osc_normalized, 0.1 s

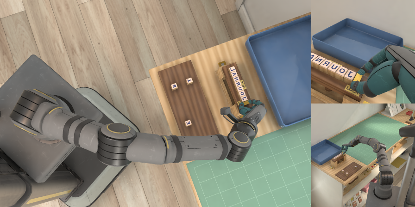R 482 -417 97, 26 45 -86, 87 -49 0, 7, tips 13 25 104, 13 51 105, 6 38 53. Base. Camera 162 -346 1319, 11 11 -99, 66 -75 -1

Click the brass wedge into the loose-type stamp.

[-0.002, -0.003, -0.010, 0.000, 0.000, 0.000, 0.91, 0.000, -0.031, 0.006, -0.006, 0.025, 0.006, 0.000, 0.000, 0.000, 0.000, 0.000, 0.000]
